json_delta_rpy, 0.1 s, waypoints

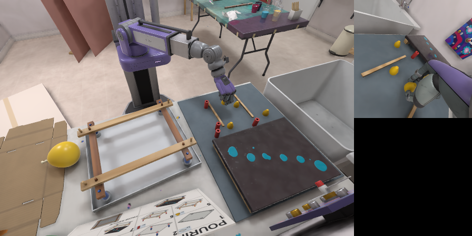R 655 326 60, 0 0 -100, 96 30 0, 19, tips 15 29 121, 24 62 123, 6 64 123, -8 29 70, -17 30 61. Base. Camera 1147 -75 639, -62 19 -76, 32 95 -3

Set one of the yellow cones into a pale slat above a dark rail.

{"arm": {"position": {"x": -7.9, "y": -44.8, "z": 25.1}, "rotation": {"roll": -0.1, "pitch": 0.3, "yaw": 3.8}, "grip": 0.05, "thumb": {"thumb_x": 1.6, "thumb_y": 17.1, "thumb_z": -5.6}, "index": {"index_x": -1.3, "index_y": -8.4, "index_z": -1.9}, "middle": {"middle_x": -0.3, "middle_y": -9.8, "middle_z": -4.3}, "ring": {"ring_x": 0.0, "ring_y": -0.8, "ring_z": -3.5}, "little": {"little_x": 0.9, "little_y": 0.1, "little_z": -2.6}}, "base": {"forward": 0.1, "left": 0.1, "turn_left": 0.0}}
